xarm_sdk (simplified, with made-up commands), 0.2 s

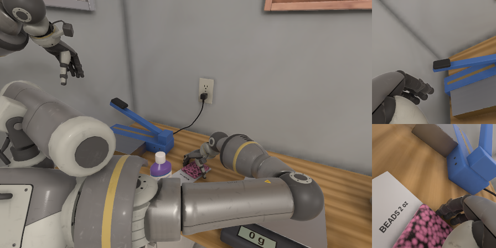R 638 -340 809, 2 1 -100, 72 70 2, 81, tips 13 -16 100, 18 91 102, 3 97 101, -11 96 99, -24 93 82. L 578 39 1197, 0 0 -100, -100 0 0, 81, tips 13 10 103, 18 -89 104, 3 -89 105, -11 -90 102, -24 -88 86. Camera -14 -283 1331, 90 -3 -43, -2 -100 2
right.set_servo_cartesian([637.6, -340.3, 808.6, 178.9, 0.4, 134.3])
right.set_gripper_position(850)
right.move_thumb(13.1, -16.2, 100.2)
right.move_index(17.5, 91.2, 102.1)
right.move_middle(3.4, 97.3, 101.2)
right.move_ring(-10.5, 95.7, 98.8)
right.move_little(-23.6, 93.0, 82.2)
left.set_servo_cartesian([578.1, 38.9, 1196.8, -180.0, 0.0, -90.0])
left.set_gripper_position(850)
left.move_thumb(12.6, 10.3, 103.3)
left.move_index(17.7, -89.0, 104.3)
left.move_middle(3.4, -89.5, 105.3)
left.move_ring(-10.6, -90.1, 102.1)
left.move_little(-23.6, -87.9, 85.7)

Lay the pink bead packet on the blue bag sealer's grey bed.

right.set_servo_cartesian([637.6, -340.5, 803.8, 179.4, 0.2, 134.4])
right.set_gripper_position(389)
right.move_thumb(15.5, 25.3, 104.4)
right.move_index(16.5, 68.2, 106.5)
right.move_middle(3.3, 80.1, 104.4)
right.move_ring(-10.6, 91.7, 100.4)
right.move_little(-23.5, 90.9, 83.9)
left.set_servo_cartesian([579.3, 38.8, 1196.3, -180.0, 0.0, -89.9])
